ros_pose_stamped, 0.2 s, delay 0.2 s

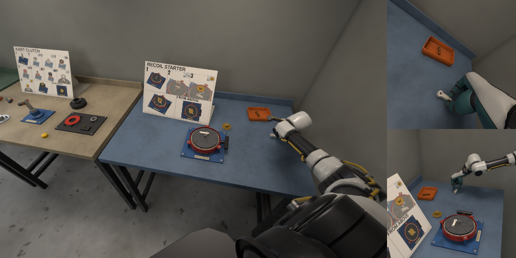R 368 -709 32, 0 0 -100, 66 -75 0, 0, tips 15 37 124, 16 56 125, 7 44 67, -9 40 58, -21 40 53. Base. Camera 62 -46 690, 61 -33 -72, -47 -88 0
pose: {position: {x: 0.3680, y: -0.7091, z: 0.0317}, orientation: {x: 0.937, y: 0.350, z: 0.001, w: 0.002}}
gripper: {position: 0.0000}
thumb: {thumb_x: 0.0152, thumb_y: 0.0365, thumb_z: 0.1245}
index: {index_x: 0.0161, index_y: 0.0560, index_z: 0.1252}
middle: {middle_x: 0.0067, middle_y: 0.0441, middle_z: 0.0667}
ring: {ring_x: -0.0095, ring_y: 0.0403, ring_z: 0.0585}
little: {little_x: -0.0211, little_y: 0.0398, little_z: 0.0534}
base: {forward: 0.0000, left: 0.0000, turn_left: 0.000}

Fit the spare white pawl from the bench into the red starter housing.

pose: {position: {x: 0.4005, y: -0.6739, z: 0.0938}, orientation: {x: 0.922, y: 0.363, z: 0.039, w: 0.127}}
gripper: {position: 0.0005}
thumb: {thumb_x: 0.0164, thumb_y: 0.0491, thumb_z: 0.1204}
index: {index_x: 0.0179, index_y: 0.0453, index_z: 0.1211}
middle: {middle_x: 0.0067, middle_y: 0.0452, middle_z: 0.0630}
ring: {ring_x: -0.0105, ring_y: 0.0421, ring_z: 0.0562}
little: {little_x: -0.0211, little_y: 0.0408, little_z: 0.0514}
base: {forward: -0.0001, left: 0.0001, turn_left: 0.000}
